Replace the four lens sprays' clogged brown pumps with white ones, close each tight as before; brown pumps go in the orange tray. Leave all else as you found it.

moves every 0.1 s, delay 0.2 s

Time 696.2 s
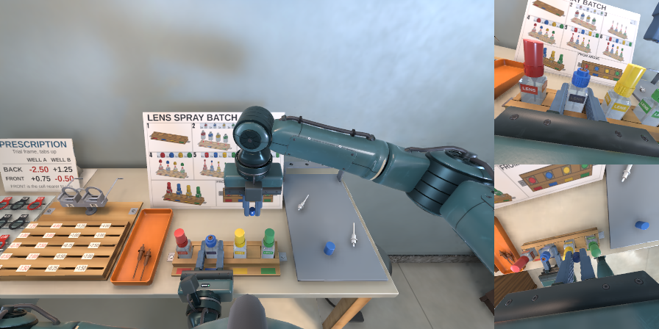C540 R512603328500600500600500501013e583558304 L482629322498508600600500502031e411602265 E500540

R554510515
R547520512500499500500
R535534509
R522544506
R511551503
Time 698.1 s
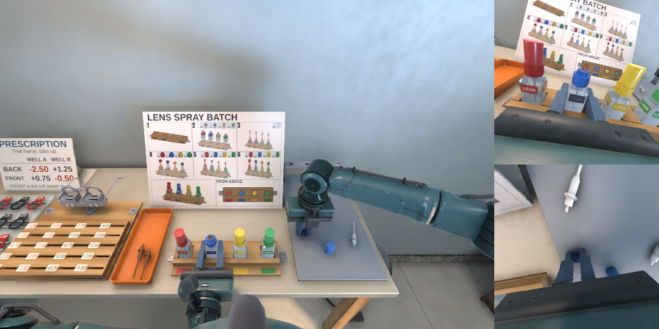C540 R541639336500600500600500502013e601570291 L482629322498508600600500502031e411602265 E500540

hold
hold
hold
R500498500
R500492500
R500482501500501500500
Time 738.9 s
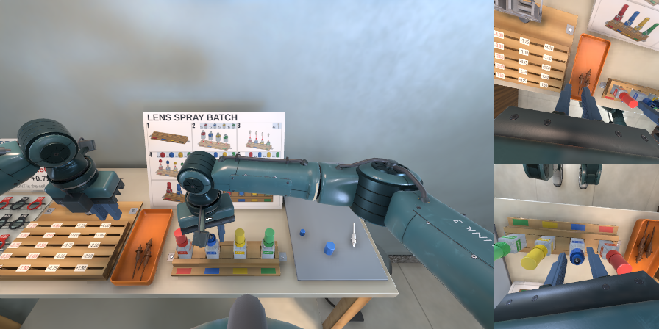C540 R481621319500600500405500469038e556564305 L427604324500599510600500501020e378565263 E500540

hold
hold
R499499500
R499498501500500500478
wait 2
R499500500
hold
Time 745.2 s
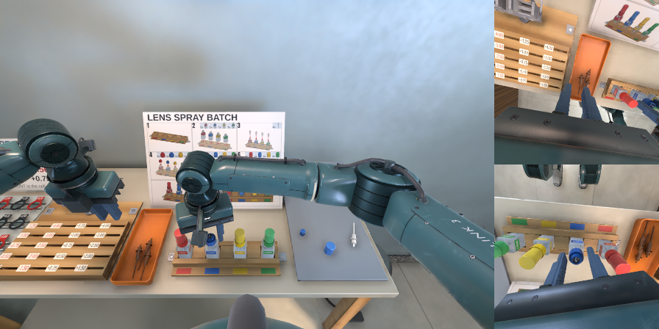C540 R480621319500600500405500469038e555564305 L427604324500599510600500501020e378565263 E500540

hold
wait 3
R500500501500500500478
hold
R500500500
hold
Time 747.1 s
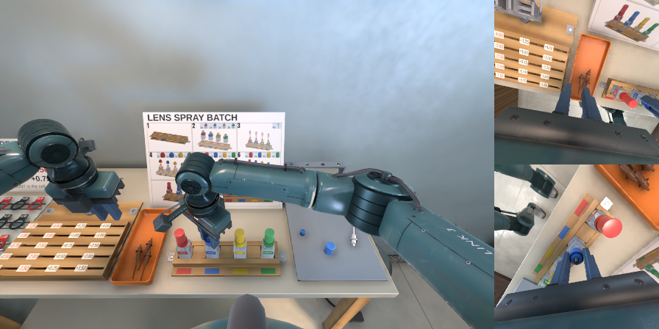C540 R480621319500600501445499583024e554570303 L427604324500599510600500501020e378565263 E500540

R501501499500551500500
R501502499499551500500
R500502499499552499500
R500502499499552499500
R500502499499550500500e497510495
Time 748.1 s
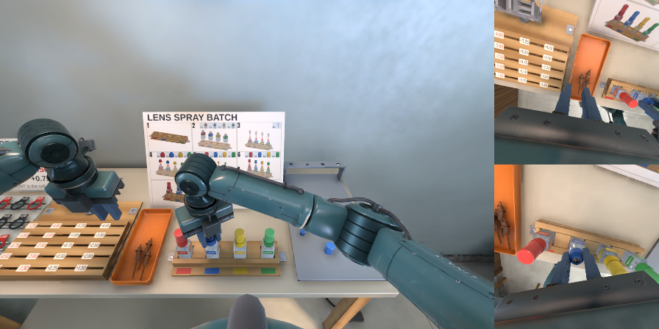C540 R480621319501600501595499530024e551581297 L427604324500599510600500501020e378565263 E500540

R499502499500551499500e499502499
R499502500500551500500e499501500
R500502500500551500490e500502499
R500502500500551500500
R500502500500549500500
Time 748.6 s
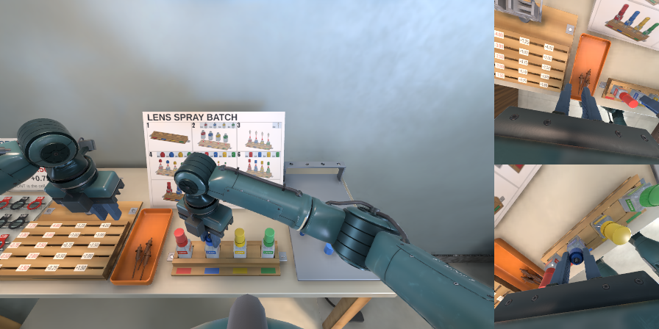C540 R480621319501600501578500437024e551582297 L427604324500599510600500501020e378565263 E500540

R500502500500540500500
R500502500500529500510
R500502500500515500509
hold
hold
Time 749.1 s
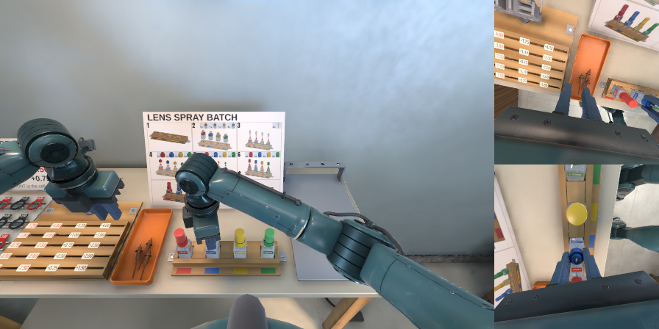C540 R480622319500600500516500401028e549587293 L427604324500599510600500501020e378565263 E500540

R499499500500496500500
R499499500500478500500e503491507
R500500500500459500500
R501500500499451500500
R500500500499450501500
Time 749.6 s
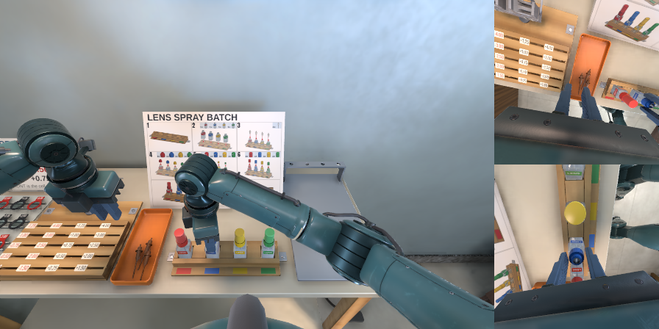C540 R480622319501600501537500407033e550584295 L427604324500599510600500501020e378565263 E500540

R500499500499449501500
R500499500500449501500e505485509
R500500500500449501500
R500500500499450501500
R500500500499450500500
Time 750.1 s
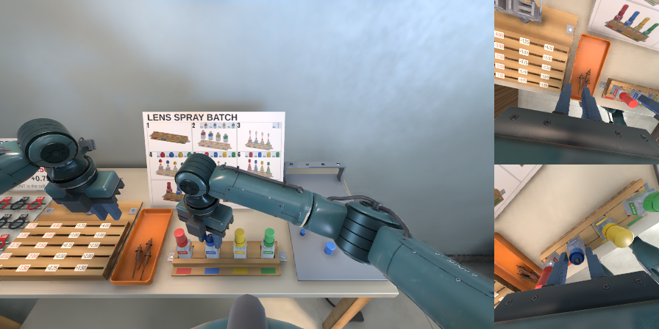C540 R480622319500600501599500488033e553577300 L427604324500599510600500501020e378565263 E500540

R500500500500449501500
R500500500500448501500
R500499500500448501500e502488506
R500500500500449500500
R500500500500450500500
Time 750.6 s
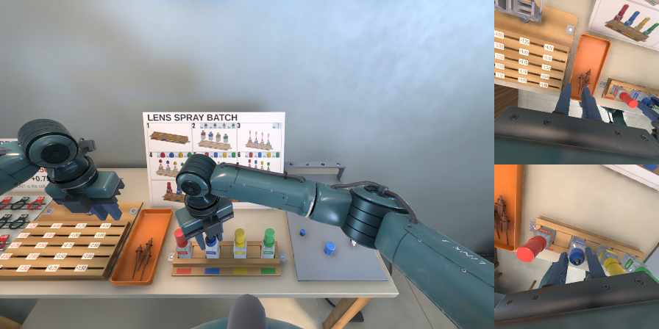C540 R480622319500600501573499569033e554572303 L427604324500599510600500501020e378565263 E500540

R499500500499449501500
R500499500499449501500e502489504
R500500500500449501500
R500500500500449501500
R500500500500448501500
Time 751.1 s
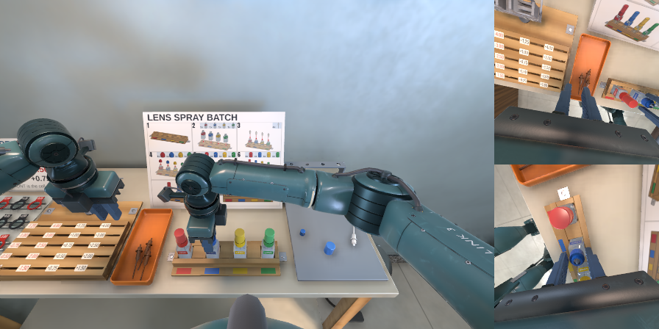C540 R480622319500600500484500599033e555566305 L427604324500599510600500501020e378565263 E500540

R500499500500450501500
R500500500500450500500e500490503
R500500500500451501500
R500500500500460501500
R500500500500471500500
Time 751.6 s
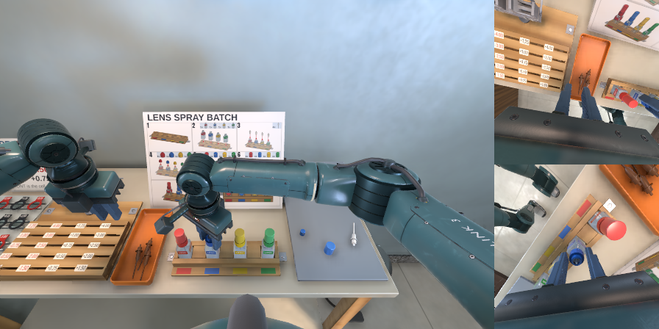C540 R480622319500600500409500542033e555562306 L427604324500599510600500501020e378565263 E500540

R499500500500484500500
hold
hold
R501500500500500500483
hold
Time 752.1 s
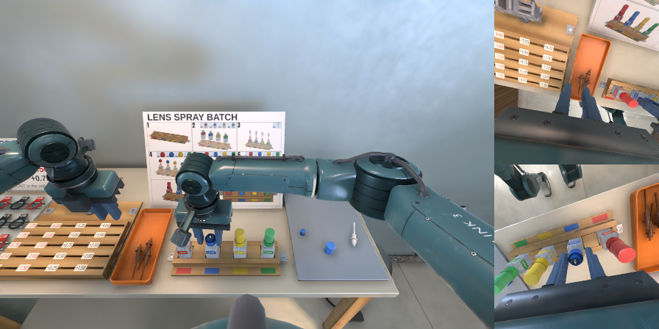C540 R480622319500600500400500507033e555561306 L427604324500599510600500501020e378565263 E500540

hold
hold
hold
hold
R500500500500522500500
R500500500500544499500
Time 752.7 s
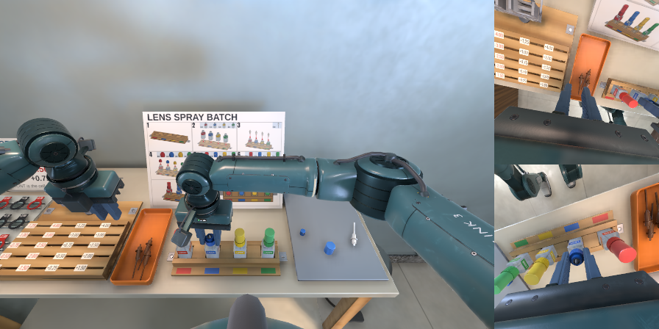C540 R480622319500600500401500511025e555561306 L427604324500599510600500501020e378565263 E500540

R500500500500550499500e499504499
R500500500500550499500
R500501500500551499500
R500501500500551499500
R501500500500551499500
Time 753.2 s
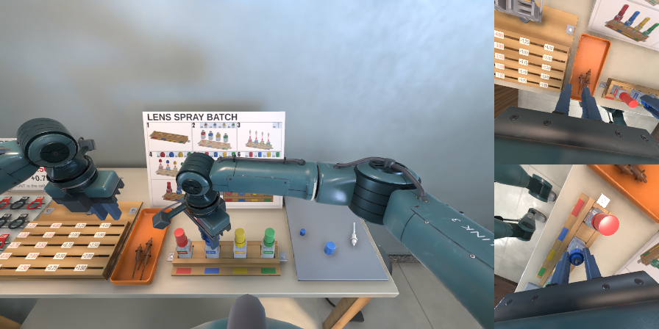C540 R480622319500600501444499583025e555564305 L427604324500599510600500501020e378565263 E500540

R501500500500551499500
R500501500500551499500
R500501499499551499500e498507497
R500500499499551499500
R500501499500551499500
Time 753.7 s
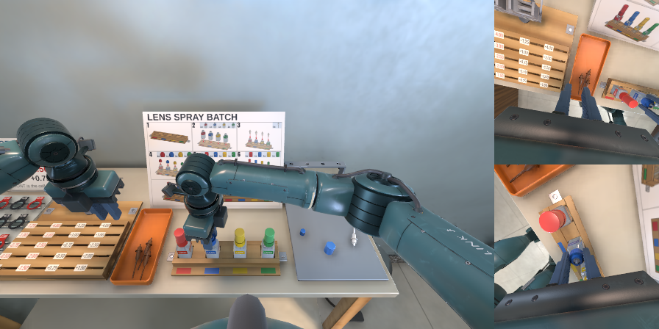C540 R480622319500600501547499589025e555569304 L427604324500599510600500501020e378565263 E500540

R500501499500550500500
R500501499500551500500
R500501500499551500500
R500501500499551499500
R500501500500551499500e497509495
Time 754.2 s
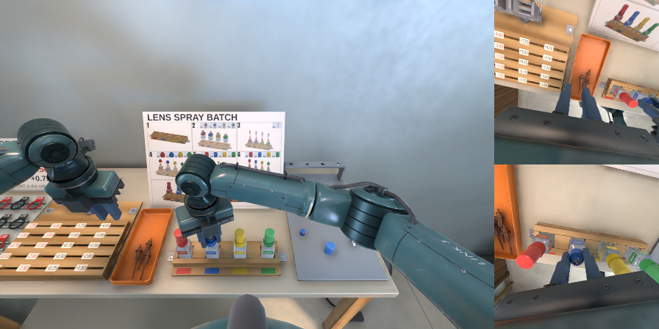C540 R480622319500600501598500521025e554575301 L427604324500599510600500501020e378565263 E500540

R500501499500551499500
R500501500500551500500
R500501500500551500500
R500501500500551499500
R500501500500549499500e495510493
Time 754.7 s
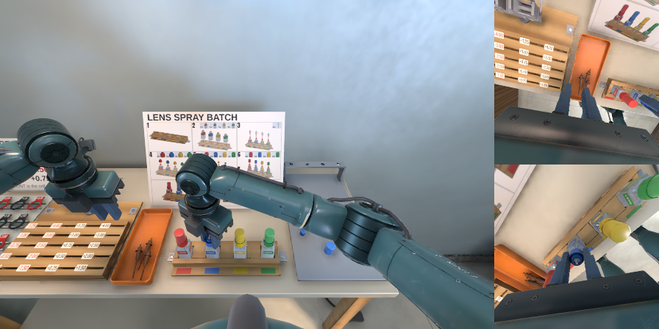C540 R480622319500600500572500431025e552582297 L427604324500599510600500501020e378565263 E500540

R500501500500540499500
R500501500500529499510
R500501500500516500508
hold
R500500500
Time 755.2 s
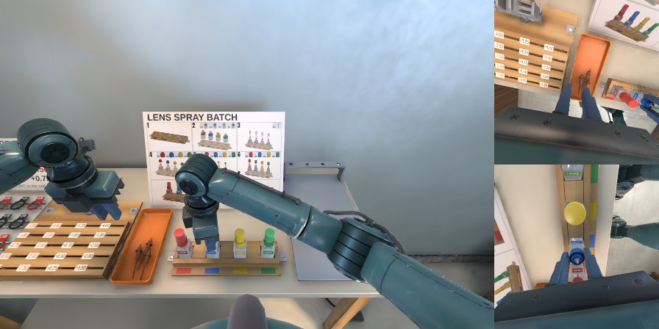C540 R480622319500600500515500401035e549586294 L427604324500599510600500501020e378565263 E500540

R500500500500496500500
R500500500500478500500
R500500500500459500500
R500500500500450501500e506486510
R500499500500449501500
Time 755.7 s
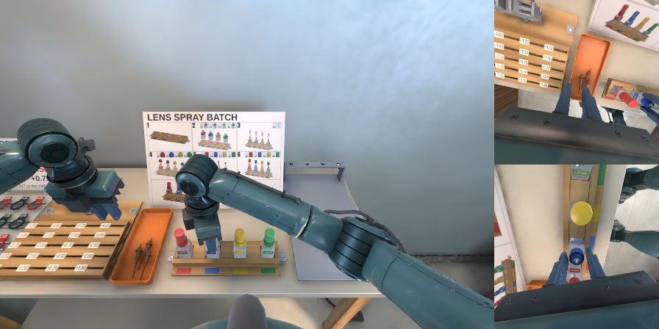C540 R480623319500600500555500416033e550584295 L427604324500599510600500501020e378565263 E500540

R500499500500450501500
R500500500499449500500
R500500500499449500500
R500500500500449501500e504486508
R500499500500449501500
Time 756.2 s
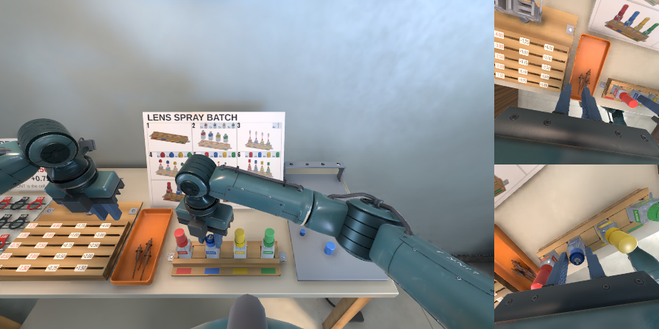C540 R480623319501600500600499498033e553577300 L427604324500599510600500501020e378565263 E500540

R500499500500449501500
R500500500499449501500
R500500500499449500500
R500500500500449501500
R500500500500449501500e502488505
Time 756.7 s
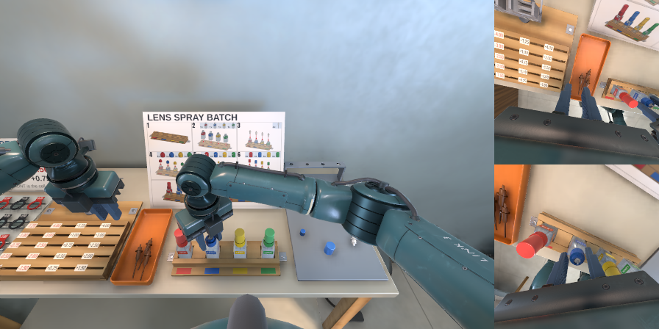C540 R480622319500600500557500582033e554571303 L427604324500599510600500501020e378565263 E500540

R500500500500449501500
R500500500500449501500
R500500500500449501500
R500500500500448500500
R500499500500449500500
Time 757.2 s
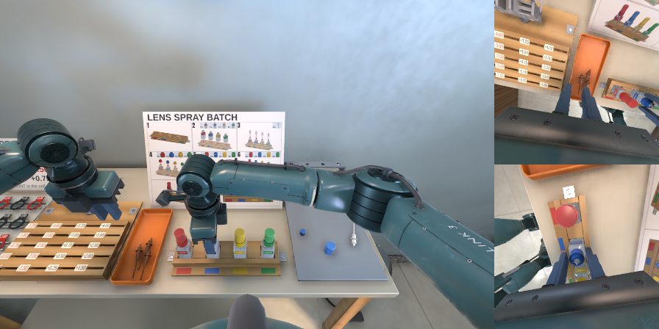C540 R480623319500600500473500596033e555566305 L427604324500599510600500501020e378565263 E500540

R500499500500449501500e500490503
R500500500500448501500
R500500500500451501500
R499500500500460501500
R500500500500471500500
